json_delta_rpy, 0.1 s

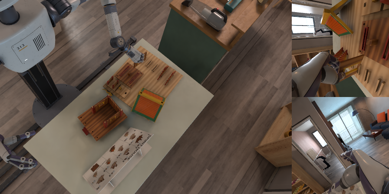R 507 -299 619, 60 74 -30, 80 -58 14, 96, tips 15 -12 123, 21 106 124, 4 106 125, -13 107 122, -28 104 102. L 395 525 150, 11 71 -69, -96 26 12, 0, tips 17 -41 124, 21 -57 124, 5 -54 122, -10 -40 66, -22 -39 60. Base. Camera 838 -230 1581, -15 36 -92, 76 64 13

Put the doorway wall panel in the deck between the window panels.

{"left": {"position": {"x": 3.7, "y": -22.2, "z": 7.3}, "rotation": {"roll": 0.1, "pitch": 0.0, "yaw": -3.7}}}
